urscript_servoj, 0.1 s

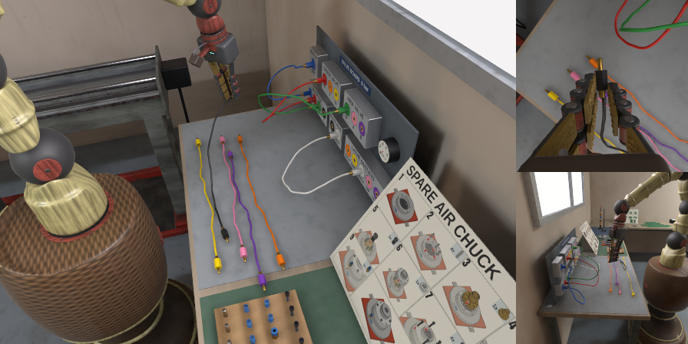R joints -9 -8 26 105 10 46 -28, 521 116 974, 16 15 -98, 52 -85 -5, 13. Torso joints 89. Base. Camera 256 -801 1506, 24 71 -66, 91 -40 -9
servoj([-0.1637, -0.1318, 0.4588, 1.8290, 0.1702, 0.8054, -0.4868])
rq_move(230)
set_torso([0.089])
set_base([0.000, 0.000, 0.0000])

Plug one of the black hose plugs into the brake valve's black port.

servoj([-0.1088, -0.0852, 0.4497, 1.7824, 0.1168, 0.7969, -0.3534])
rq_move(255)
